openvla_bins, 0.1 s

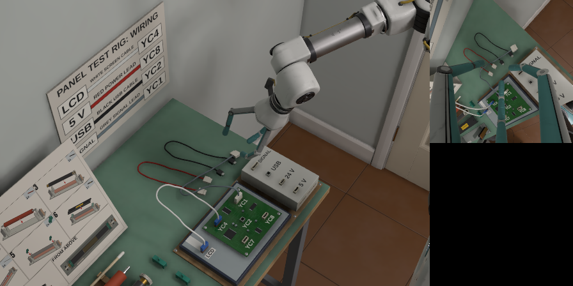R 72 2 1663, -40 46 79, 82 56 9, 57, tips 0 -51 199, 23 13 200, -23 13 199. Base. Camera 1437, 0 -63 -78

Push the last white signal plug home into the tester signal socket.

128 127 129 128 128 128 83 128 128 128 128 128 128 128 128 128 128 128 128
